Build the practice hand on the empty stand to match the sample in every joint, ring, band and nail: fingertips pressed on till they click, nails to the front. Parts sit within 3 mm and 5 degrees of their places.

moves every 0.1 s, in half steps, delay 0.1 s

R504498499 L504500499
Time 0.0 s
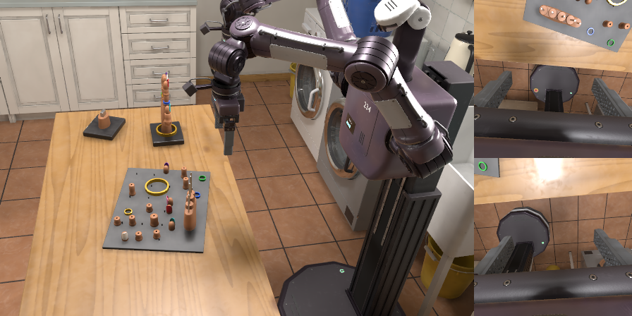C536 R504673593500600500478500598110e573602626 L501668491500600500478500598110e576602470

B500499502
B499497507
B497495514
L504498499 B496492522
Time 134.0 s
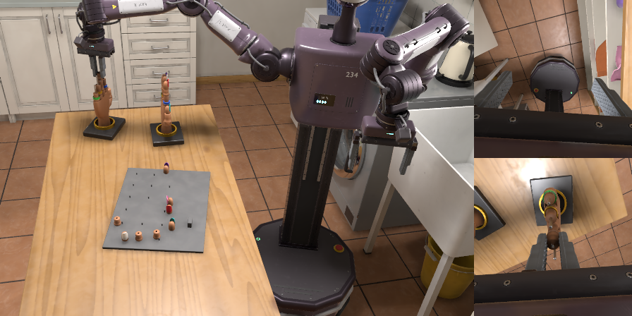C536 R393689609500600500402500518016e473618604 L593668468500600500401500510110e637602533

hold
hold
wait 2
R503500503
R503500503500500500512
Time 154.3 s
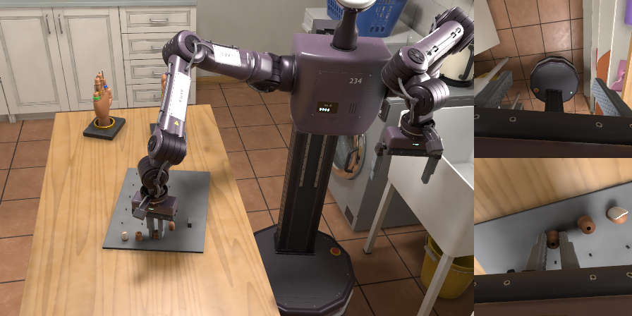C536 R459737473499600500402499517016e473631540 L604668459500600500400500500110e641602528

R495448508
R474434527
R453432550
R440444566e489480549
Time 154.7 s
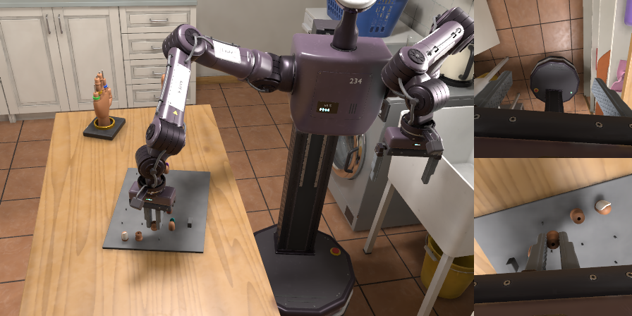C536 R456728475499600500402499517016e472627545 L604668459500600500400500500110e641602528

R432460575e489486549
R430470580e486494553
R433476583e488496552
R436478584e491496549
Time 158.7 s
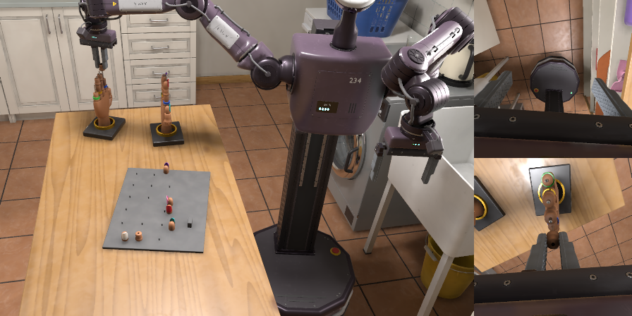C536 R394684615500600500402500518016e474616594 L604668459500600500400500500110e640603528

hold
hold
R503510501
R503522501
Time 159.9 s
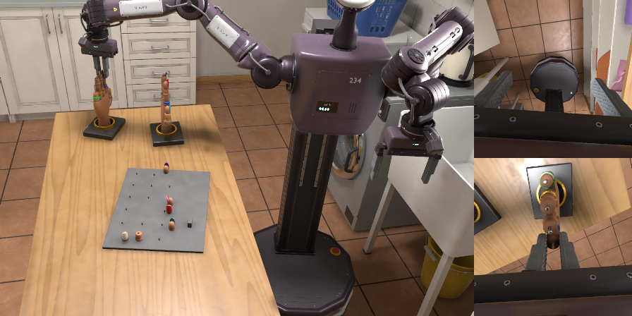C536 R394691615500600500402500518016e474618597 L604668459500600500400500500110e640603528

R503500503500500500512
hold
hold
hold
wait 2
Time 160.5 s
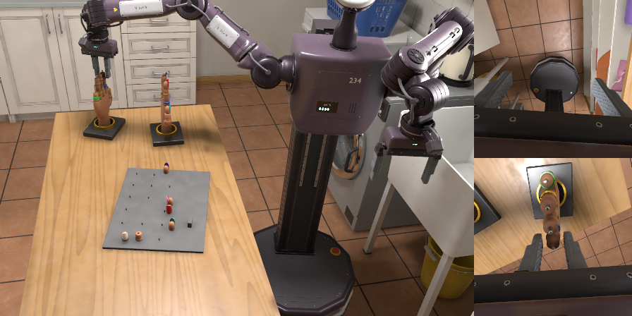C536 R394692616500600500402500518028e474618597 L604668459500600500400500500110e640603528

R503484501
R503464501
R502438495
R502418484498498501500
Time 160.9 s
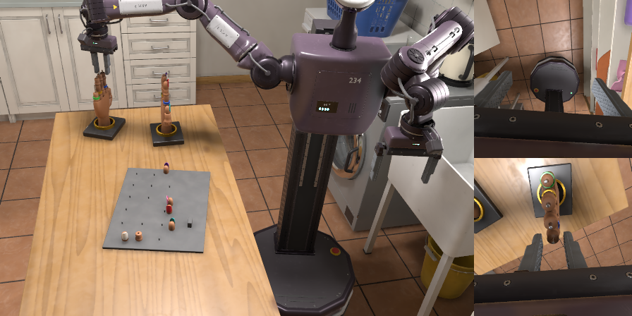C536 R394687615500600500402500518028e474617596 L604668459500600500400500500110e640603528

R502424461
R503448428500498500500
R505478406
R508504398499498498500
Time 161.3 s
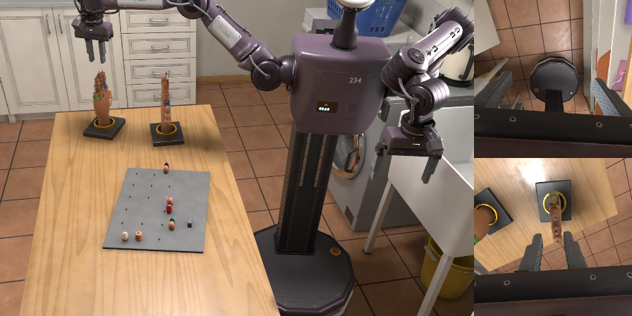C536 R394673603499600500401499517028e475612587 L604668459500600500400500500110e640603528

R512520401
R512526403498498501500
R517528404498496501500e505494490
R521528402e501496487
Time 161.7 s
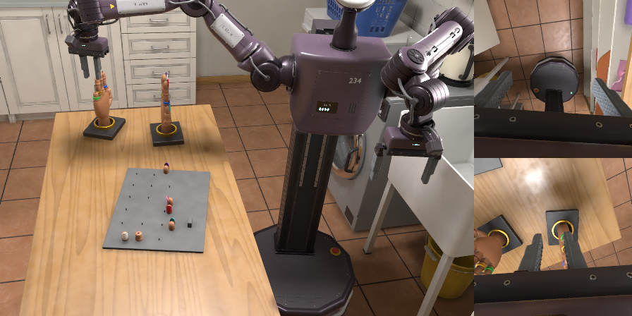C536 R395678580500600500401500515028e477610582 L604668459500600500400500500110e640602528

R522528402500496500500
R525528403
R528530404498496501500
R529530408498496501500
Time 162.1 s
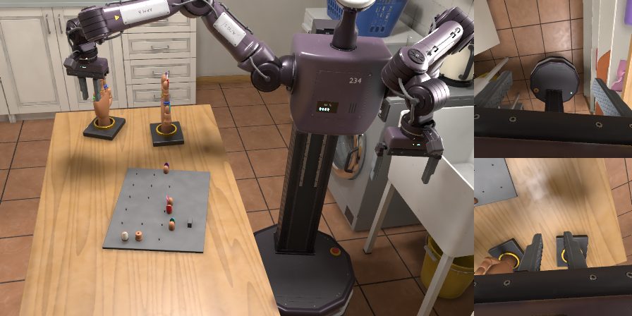C536 R400684558500600500401500513028e477609580 L604668459500600500400500500110e641602528

R532530409500496500500
R535530407500496500500
R540532408498496501500
R540532410497496499500
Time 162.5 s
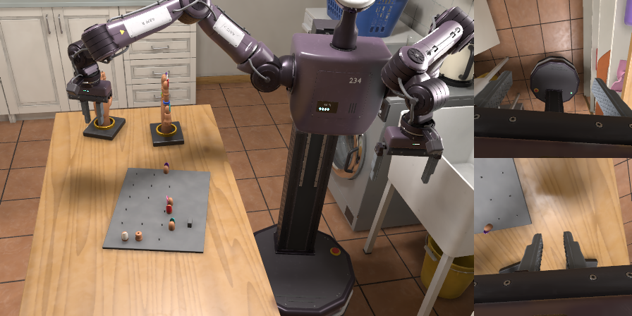C536 R406691536500600501400499510028e475611576 L604668459500600500400500500110e641602528

R542534413
R542536413500496500500
R546536414
R549536415498496501500e497516454
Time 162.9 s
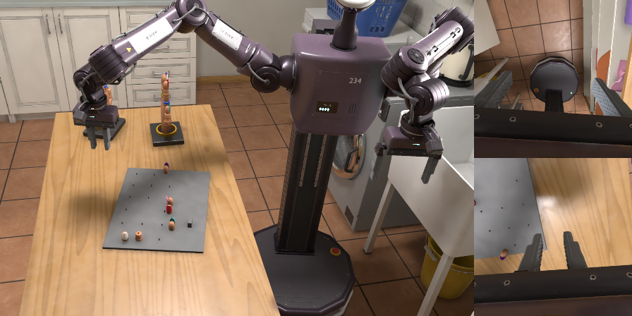C536 R415700516500600501400500507028e472615569 L604668459500600500400500500110e641602528

R552536418498496501500
R555536419
R556536421498498501500
R556536423498496501500
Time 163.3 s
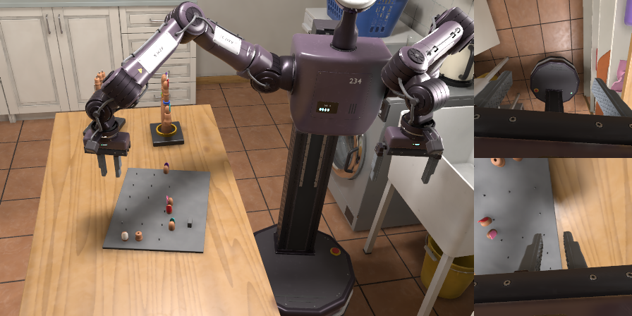C536 R426708497500600500400500505028e472618559 L604668459500600500400500500110e641602528

R559538424
R560540426
R559540430499498498500
R554542441499496498500
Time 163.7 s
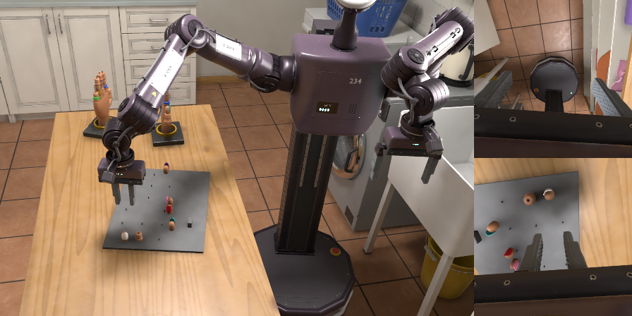C536 R439718480500600500400500503028e474623547 L604668459500600500400500500110e641602528

R545540455498496501500
R527534475
R514520491
R506506498
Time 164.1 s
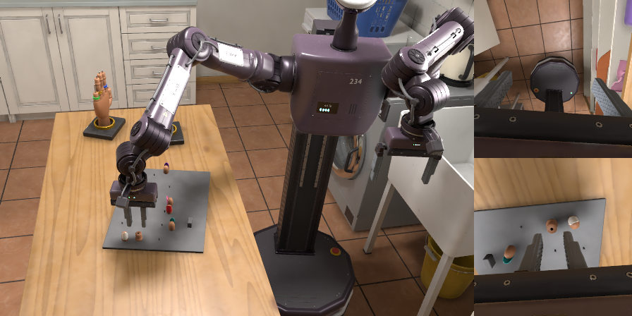C536 R447726471500600500400500501028e476627538 L604668459500600500400500500110e641602528

hold
hold
hold
R501514504
R501532504500498500500
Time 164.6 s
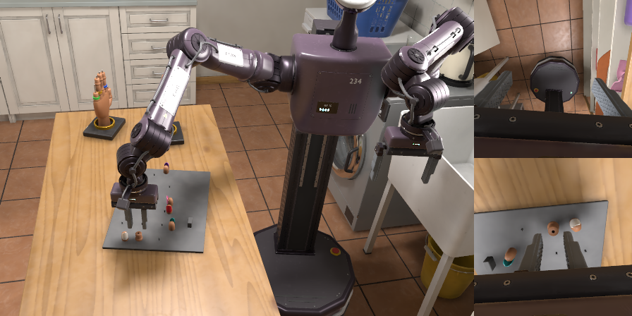C536 R447727470500600500400500501028e476628538 L604668459500600500400500500110e641602528

R501540504
R503534501
R503524503
R501512504
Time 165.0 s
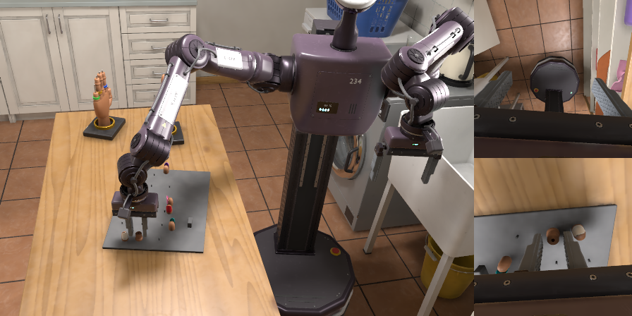C536 R447735470500600500400500500028e475632536 L604668459500600500400500500110e641602528

hold
hold
R503496503500500500472
R503498503
hold
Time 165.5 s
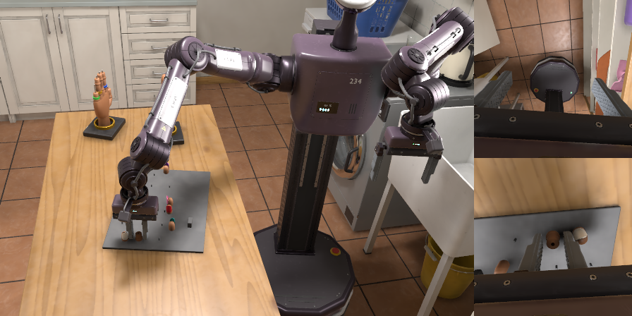C536 R447737470500600500400500500028e475633536 L604668459500600500400500500110e641602528

hold
hold
hold
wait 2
R501474504
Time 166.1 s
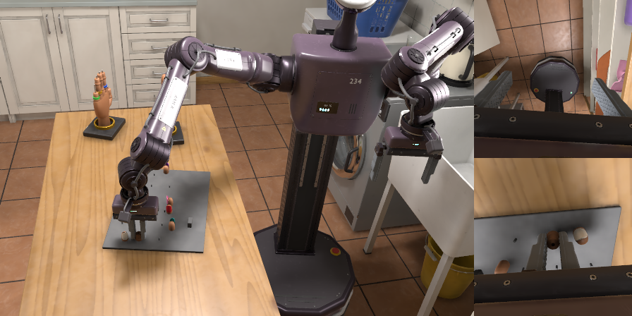C536 R447737470500600500400500500016e475633536 L604668459500600500400500500110e641602528

R500448506
R494424517500502500500
R482412532500504500500
R472414551e502456540
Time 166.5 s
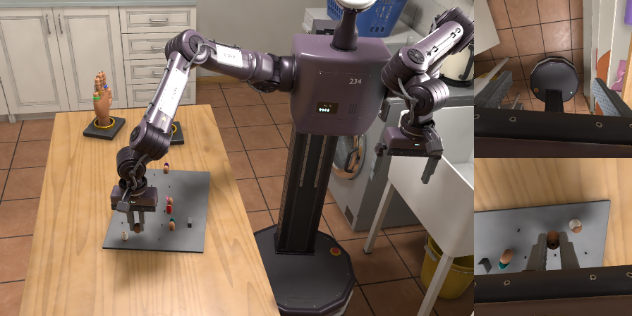C536 R446727472500600500400500501016e475628539 L604668459500600500400500500110e641602528

R464426567500502500500
R457442578
R451454585502504499500
R452460587
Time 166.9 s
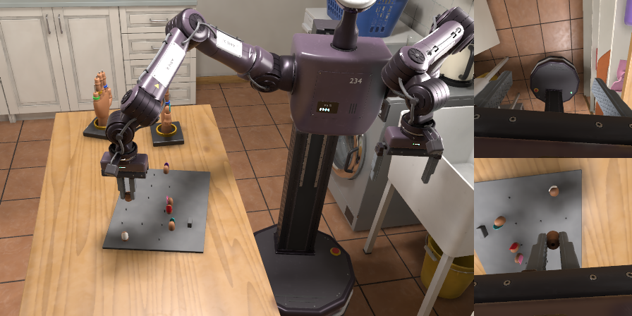C536 R438711485500600499400500502016e473620552 L604668459500600500400500500110e641602528

R454462588501502502500
R456464592501504502500
R456464592
R456464592502504499500
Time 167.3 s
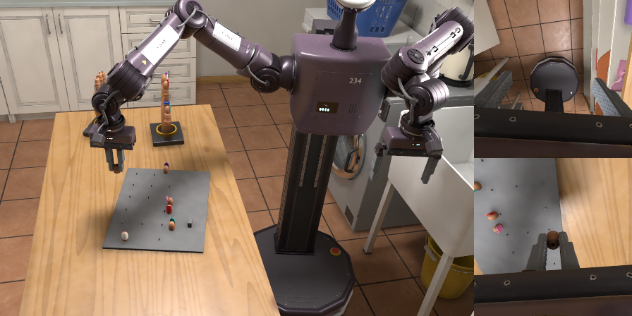C536 R427703504500600499400500505016e472616566 L604668459500600500400500500110e641602528

R457464594e512480532
R458464593501504502500
R461466594501506502500
R461470594
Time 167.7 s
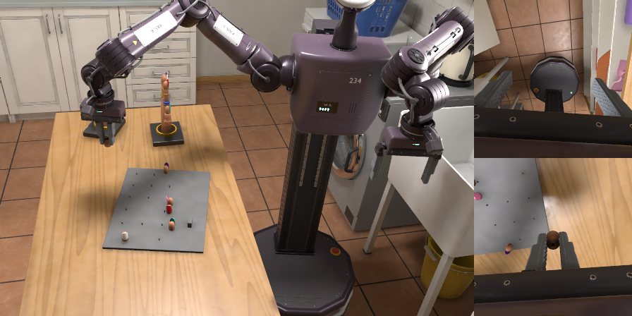C536 R417696525500600499400500508016e474612577 L604668459500600500400500500110e641602528

R460470597500504500500
R462472596502504499500
R464470597503504501500
R467472598501504502500
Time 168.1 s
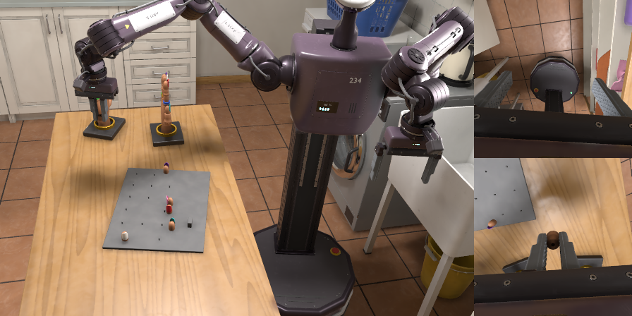C536 R407689548500600500401500512016e477609583 L604668459500600500400500500110e641602528

R467474598500504500500
R467474598500504500500
R469474598
R471476599501502502500
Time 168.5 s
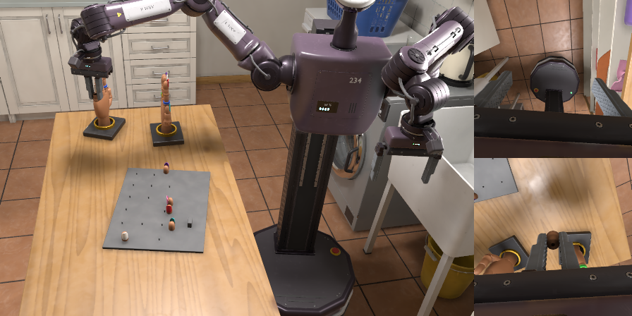C536 R400684567500600500401500514016e477609585 L604668459500600500400500500110e641602528

R471478599501504502500
R474484595
R477492586502502499500
R485504561502502499500
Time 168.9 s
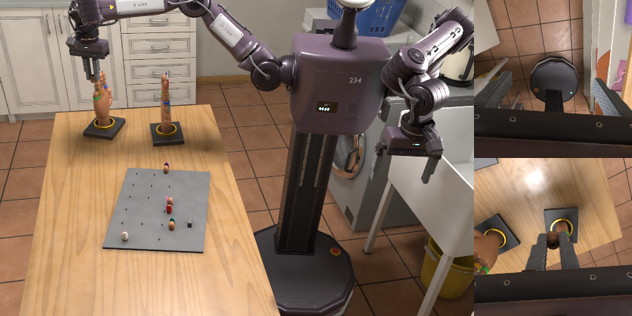C536 R394679588500600499401500516016e475612585 L604668459500600500400500500110e641602528

R493512537
R500510517501502502500
hold
hold
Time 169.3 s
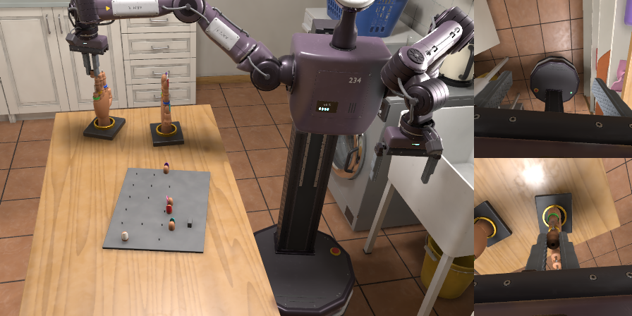C536 R391681598500600500402500518016e473615586 L604668459500600500400500500110e641602528

hold
R501514502
R501526502
R501526502
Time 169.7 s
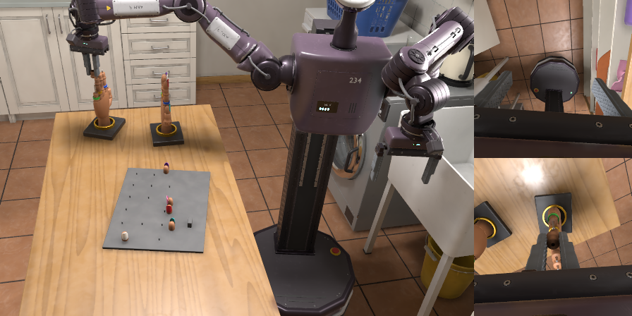C536 R391682598500600501402500518016e473615587 L604668459500600500400500500110e641602528

R503518501
R504512500
R503506503
R503506503
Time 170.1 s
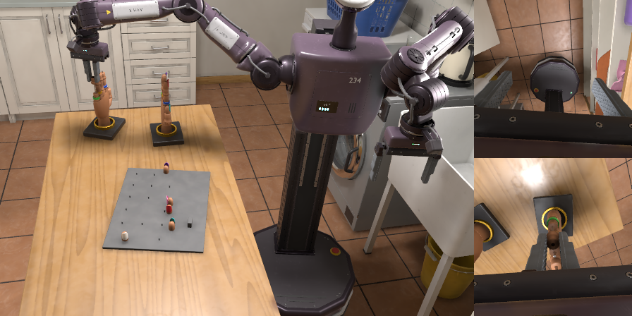C536 R391687597500600500402500518016e472617589 L604668459500600500400500500110e641602528

R503508503
hold
hold
hold
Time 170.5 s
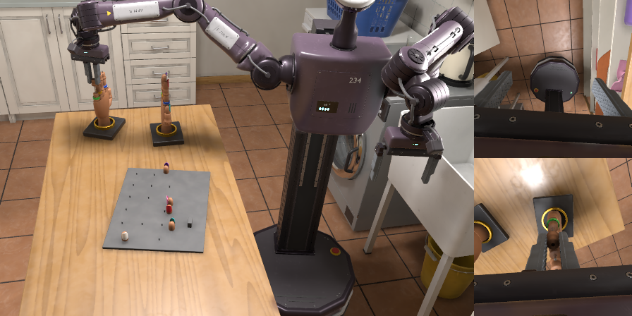C536 R391689598500600500402500518016e472617590 L604668459500600500400500500110e641602528

R503508501
R503522501
R503528503
R503526503
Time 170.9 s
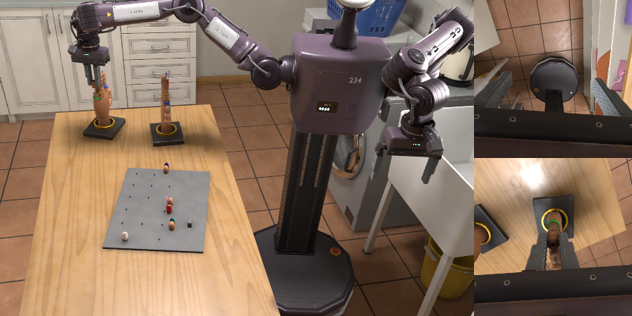C536 R391691597500600500402500518016e472618591 L604668459500600500400500500110e641602528

R503518503
R503510501
R503504501
hold
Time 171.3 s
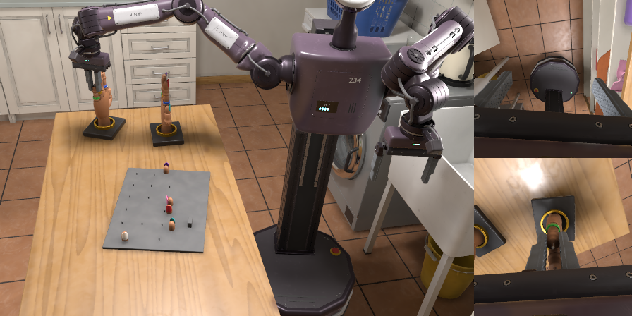C536 R391696598500600500402500518016e471619593 L604668459500600500400500500110e641602528

hold
hold
hold
R503500503500500500512
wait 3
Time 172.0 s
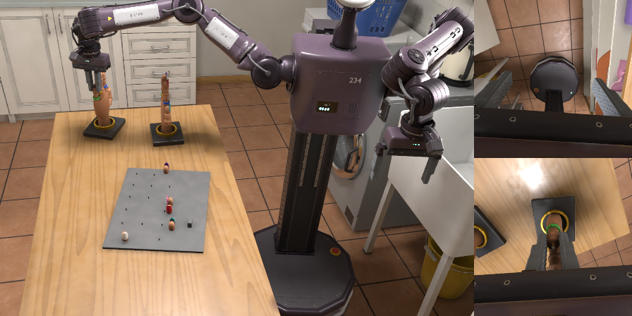C536 R391696598500600500402500518016e471619593 L604668459500600500400500500110e641602528

hold
hold
R503484501
R503462501
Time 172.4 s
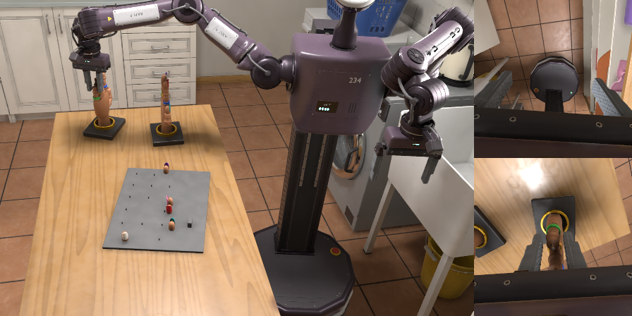C536 R391696598500600500402500518028e471620593 L604668459500600500400500500110e641602528

R503442492
R510430475498498501500
R515436449498496501500
R523462421
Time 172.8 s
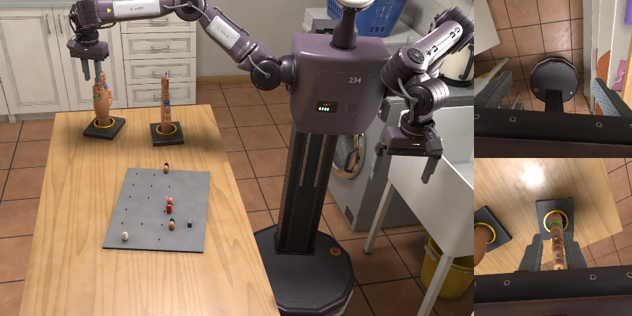C536 R392683593499600500401499517028e473615588 L604668459500600500400500500110e641602528

R530486405499498498500e518476474
R535502401499496498500
R540508403500496500500
R545510406500496500500
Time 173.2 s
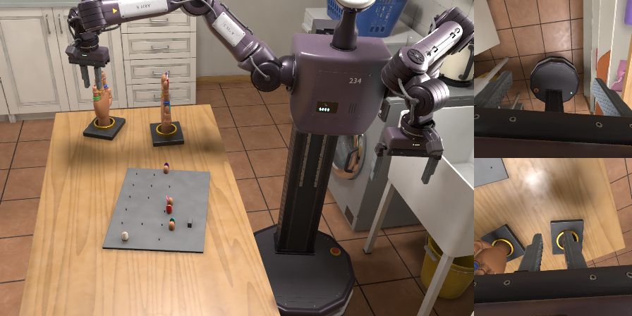C536 R398681572500600500401500514028e477609583 L604669459500600500400500500110e640603528

R551512408500494500500
R554512411498494501500
R559514413497494499500
R562520416499494498500
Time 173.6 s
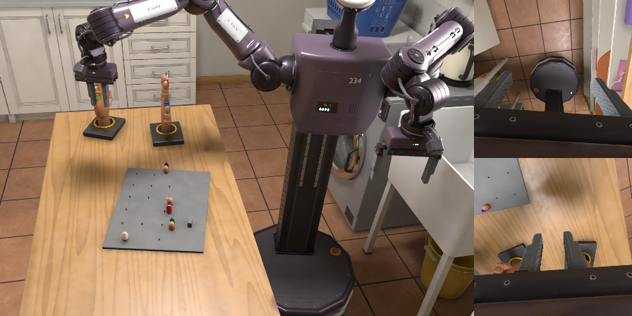C536 R409684551499600500401499510028e479607584 L604668459500600500400500500110e640602528

R564526422500494500500
R568530425498494501500
R572534430497494499500
R573540434499494498500e486512490
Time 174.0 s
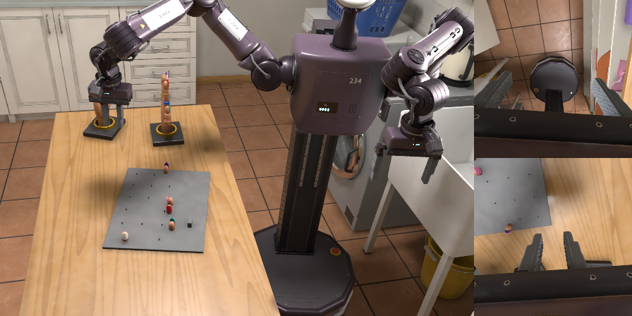C536 R423691533500600500400499506028e478608586 L604668459500600500400500500110e640602528

R573544440500494500500
R575546444500494500500
R578548447497494499500
R582550452497496499500
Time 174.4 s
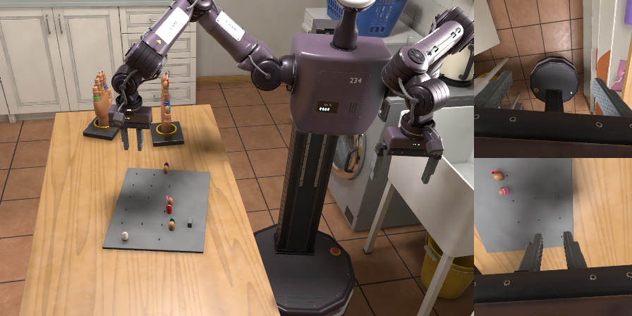C536 R441702517500600500400500501028e474613584 L604668459500600500400500500110e641602528

R581552459500496500500
R581556465500496500500
R574562470498496501500
R560568477498496501500e479532467
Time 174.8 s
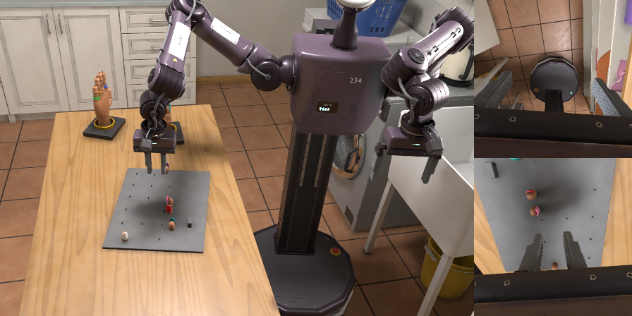C536 R456713509500600500400500498028e470618580 L604668459500600500400500500110e641602528

R543562488499496498500
R523548498499496498500
R509528501
R503510503
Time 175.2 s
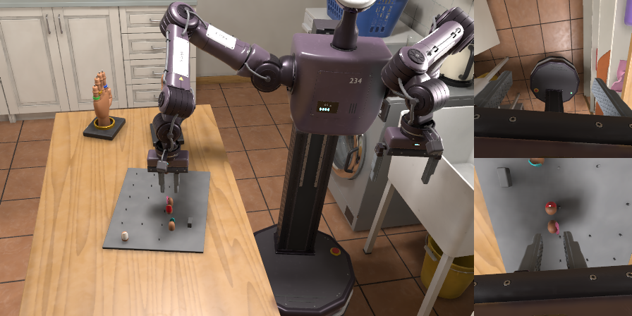C536 R464726506500600500400500496028e466624575 L604668459500600500400500500110e641602528

hold
hold
hold
R501516502500498500500
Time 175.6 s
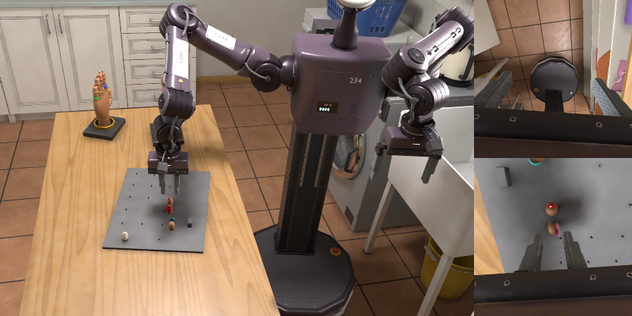C536 R464727506500600500400500496028e465625575 L604668459500600500400500500110e641602528

R501536502
R501544502501498502500
R501540502
R503526503
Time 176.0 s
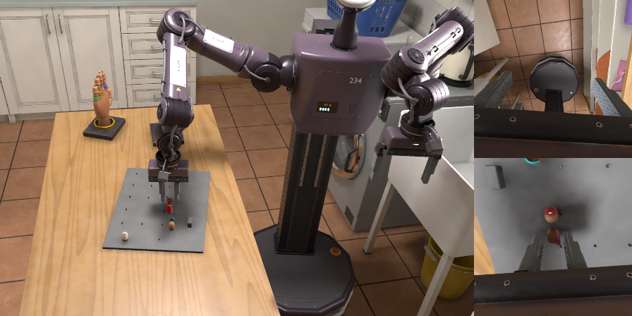C536 R464735506500600500400500494028e464629573 L604668459500600500400500500110e641602528

R503512503
hold
hold
R501498502500500500472
hold
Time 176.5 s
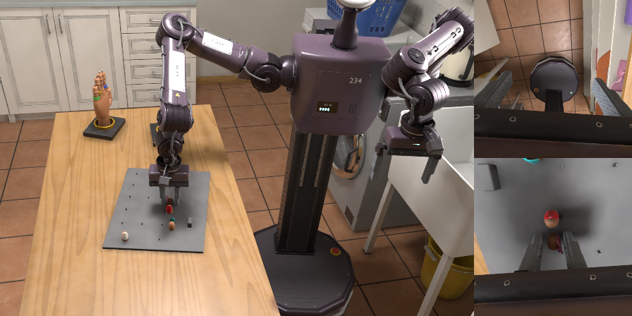C536 R464738506499600500400499494028e463631572 L604668459500600500400500500110e641602528

hold
hold
hold
hold
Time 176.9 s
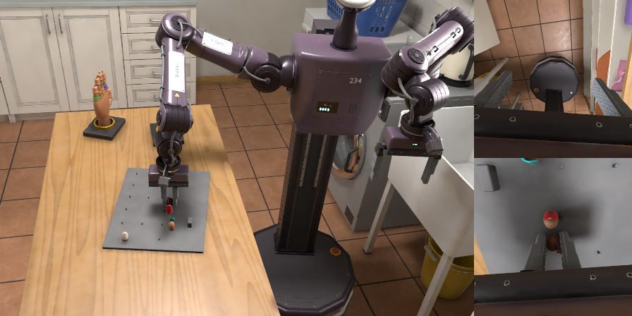C536 R464738506500600500400500494018e463631571 L604668459500600500400500500110e641602528

hold
hold
R498474505
R488450509500502500500
R466436517
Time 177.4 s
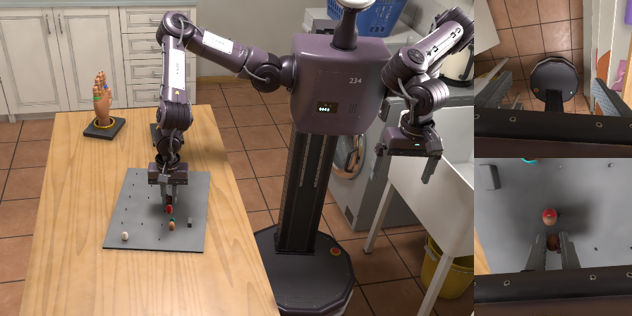C536 R463734506499600500400499494018e463630572 L604668459500600500400500500110e641602528

R440434529499502498500e523456526
R424438537499504498500
R420442543500504500500
R420446550500504500500
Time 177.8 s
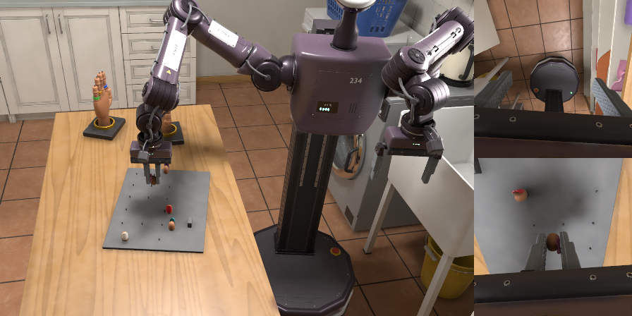C536 R449721513501600500400501497018e468621579 L604668459500600500400500500110e641602528

R422446553500504500500
R425448556500506500500
R427450562500506500500
R431450567502506499500
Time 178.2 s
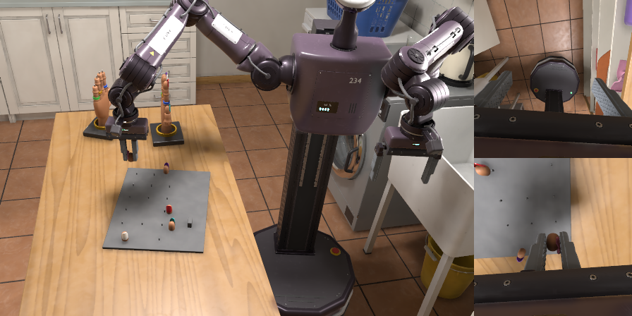C536 R431709524501600499400501500018e472615584 L604668459500600500400500500110e641602528

R433452571502506499500
R434454574501506502500
R439456577500506500500
R443458582500506500500
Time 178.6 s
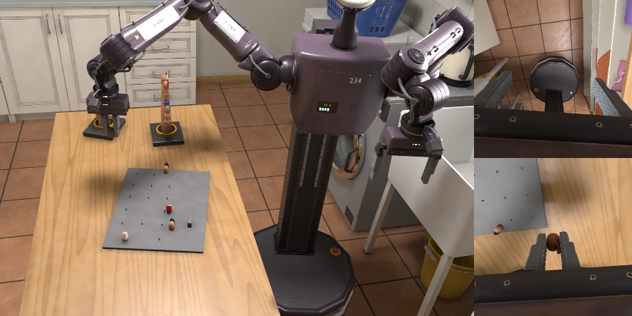C536 R416699540502600500400502505018e476611586 L604668459500600500400500500110e641602528

R446460583500506500500e507490485
R448462588500506500500
R453462591500506500500
R458464593
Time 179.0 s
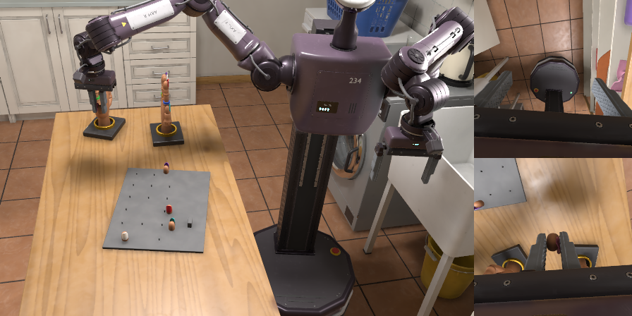C536 R404691559502600499400502509018e478609585 L604668459500600500400500500110e641602528

R459464595502504499500
R464466597502506499500
R469468598
R474474595501504502500
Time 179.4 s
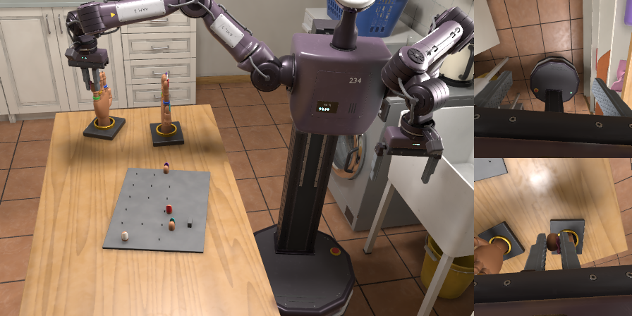C536 R395683580503600500401503513018e476611582 L604668459500600500400500500110e641602528

R480484587501504502500
R488498564500504500500
R496510540
R500510517
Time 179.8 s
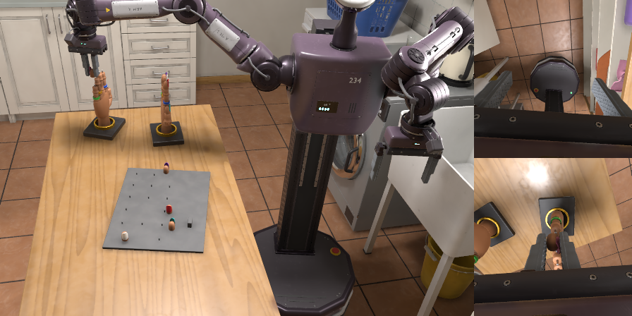C536 R391681596503600499401503515018e473615584 L604668459500600500400500500110e641602528

hold
hold
hold
R503512503
